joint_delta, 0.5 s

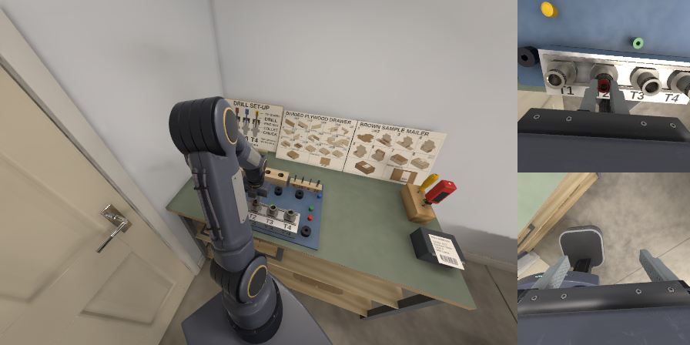R joints 9 4 14 94 -21 85 8, 391 -279 1197, 0 0 -100, 0 -100 0, 110. L joints 18 8 -26 121 -18 40 4, 274 432 978, 0 0 -100, 57 -82 0, 18. Torso joints 581. Base. Head 54 45. Camera 20 66 1597, 42 57 -71, 80 -59 0

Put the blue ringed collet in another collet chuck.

L499499501497500505500515 B500500500 E499500
